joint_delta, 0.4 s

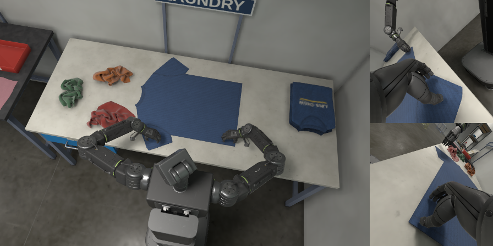R joints 76 51 -107 79 129 -49 -85, 499 -232 824, 0 0 -100, 1 100 0, 50, tips 13 8 104, 17 71 105, 4 71 105, -10 72 102, -23 73 92. L joints 64 72 -89 110 110 -51 -67, 394 236 871, 0 0 -100, 1 100 0, 50, tips 13 -8 104, 17 -71 105, 4 -71 105, -10 -72 102, -23 -72 92. Torso joints 744. Base. Camera -251 -48 2467, 45 6 -89, 18 -98 2

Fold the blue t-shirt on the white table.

R493495501492502503494499t500500500i500500500m500500500r500501500l500501500 L461463462444493560454500t500500500m500500500r500500500 B500500500
